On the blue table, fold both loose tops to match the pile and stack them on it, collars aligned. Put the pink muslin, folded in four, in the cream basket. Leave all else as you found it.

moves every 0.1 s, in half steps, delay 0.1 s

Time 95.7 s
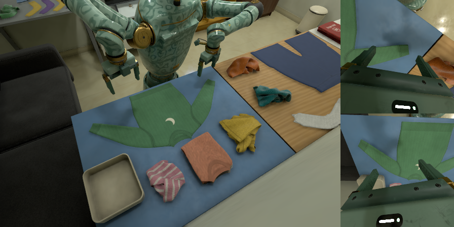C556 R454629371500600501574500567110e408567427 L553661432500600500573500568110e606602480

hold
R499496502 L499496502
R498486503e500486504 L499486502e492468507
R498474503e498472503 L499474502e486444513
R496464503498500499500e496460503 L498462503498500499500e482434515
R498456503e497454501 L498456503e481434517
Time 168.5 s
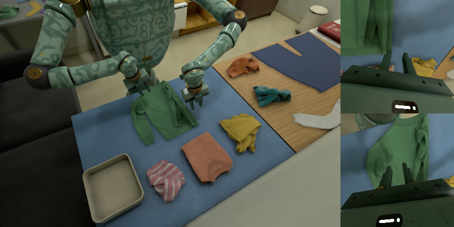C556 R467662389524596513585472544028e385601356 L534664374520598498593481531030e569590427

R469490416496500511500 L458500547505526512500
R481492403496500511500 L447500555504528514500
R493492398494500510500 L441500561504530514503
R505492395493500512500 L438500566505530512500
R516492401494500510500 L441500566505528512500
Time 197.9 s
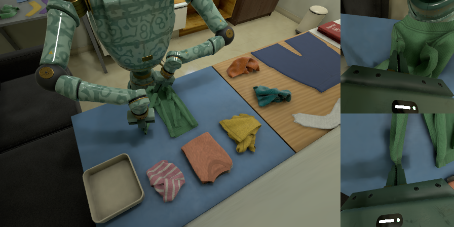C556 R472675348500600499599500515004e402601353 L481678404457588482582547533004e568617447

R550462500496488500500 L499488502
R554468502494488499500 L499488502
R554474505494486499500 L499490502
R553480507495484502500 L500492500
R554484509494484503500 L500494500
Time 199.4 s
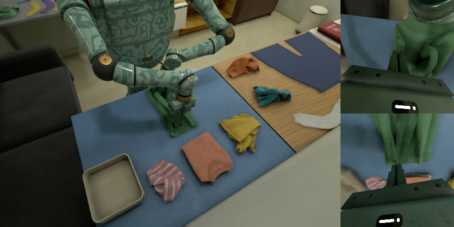C556 R514670356492597476584519550004e448598366 L481677404457588482582547533004e568617447

R530540512486496508500 L498516499
R522540510487498507500 L498516499
R518538508490498506500 L497516501
R511530504493498505500 L497512501
R505518503 L500506500
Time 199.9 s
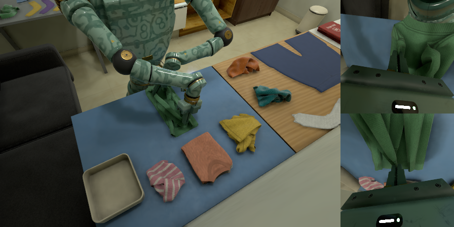C556 R520680358486593467581530550004e459603379 L480681404457588482582547533004e566619447

R502508501 L500502500
hold
hold
hold
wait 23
R502498501499500502510 L501500503500500500505
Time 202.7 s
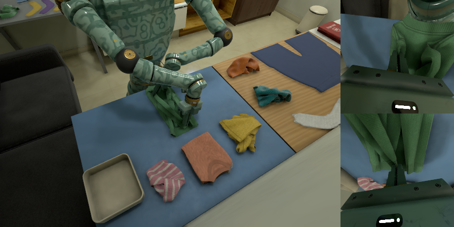C556 R520681358486593466581530550004e460604380 L481681404457588482582547533004e566619447

R503498502499500502512 L503498504500500500513
R506496506500500500500 L505496503
R504494505500500500505 L505494503500500500505
R505490503501500498500 L507492504501500498500
R505486503503500499500 L507488504
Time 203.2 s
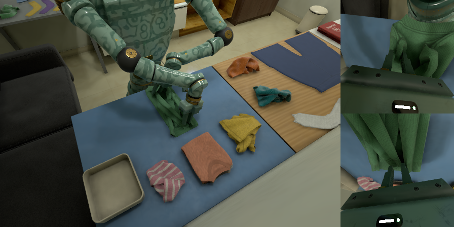C556 R521680359486593466581531550021e461603381 L482680405457588482582547533022e567618448

R503478502504500497500 L509478505502500497500
R505468503505498498503 L510468506503500495504
R505458503506498497500 L512460507503500495500
R503454502505498498500 L510456506501500494500
R502470501 L506470506
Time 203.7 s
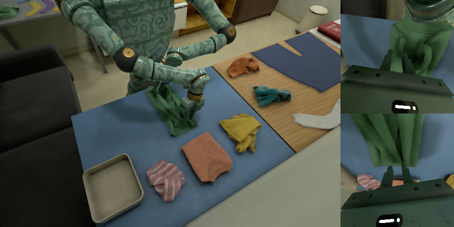C556 R523672359488595470581526552024e459599376 L484673406460590484583543534026e570613446

R499488502503500499500
hold
hold
hold
hold
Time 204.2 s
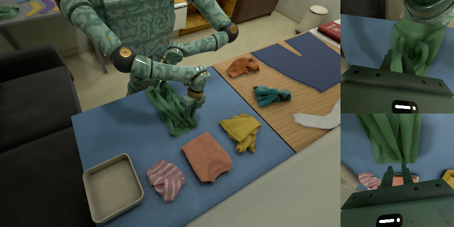C556 R523670359489595471581525552024e459599375 L485670406461591484584542534026e571613446

hold
R496496500500496500500 L506496501501502498500
R489492499503492499500 L516490504502506497500
R480484496504486497500 L529482509501514494500
R472476493506478497503e454484451 L543476513501522489500
R464470491508472498500 L557472513501526487500
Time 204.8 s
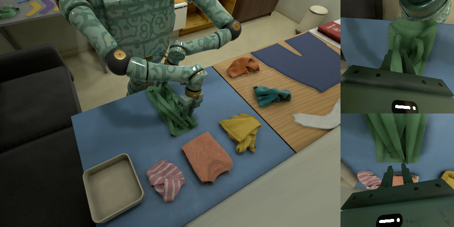C556 R519667358493596473576523561026e452597368 L491667408464593488589538526026e574607446

R459468491509468496500 L563470514502528485503
R457470495509466496500 L563470514503530483500
R459470496509466496500 L560472511504530484500
R462474495509466496500 L557474504504532484500
R465478497509466496504 L552478497502532485500
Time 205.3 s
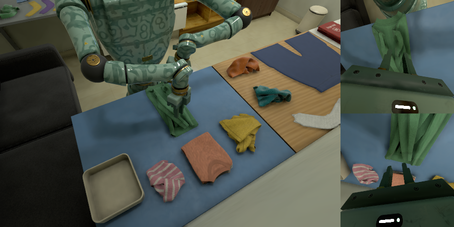C556 R509659357505598480554514583027e435594357 L507659411475597498597525502029e581594448

R467482498508466498500 L543482488499532486500
R470486500508466498500 L537486482498532487500
R470488501507468499500 L534488475496532491500
R471490502505468498500 L531490474493532496503
R472490501503468499500 L529490473490534497500
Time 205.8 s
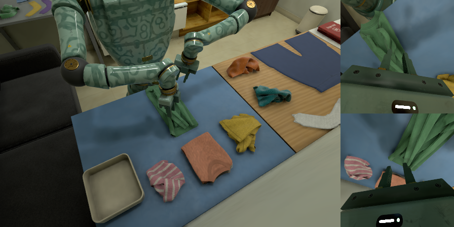C556 R500655356512599489526507596031e422594353 L517655405484599501595516472032e583588447

R474490502503468499500 L529490473489534499500
R474490502503468499503 L529492473489534499500
R474492502504468500500 L530492471491534500500
R474494502504468500500 L528492470492534498500
R476494503503468499500 L529492468490534497503
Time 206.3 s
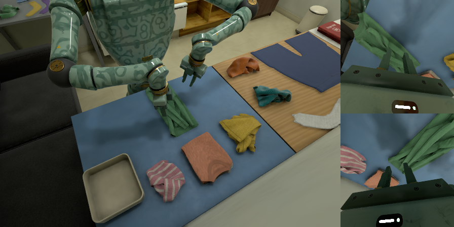C556 R493653357515599496496504600034e413594351 L525653398485599498581511442032e584587449

R477494504503468499500 L528494470489534499500
R479494504503468499500 L529496468489534499500
R481494505503470499500 L530496466489534499500
R482496504503470499503 L530496466490532497500
R485498506504470500500 L526496469490530497500
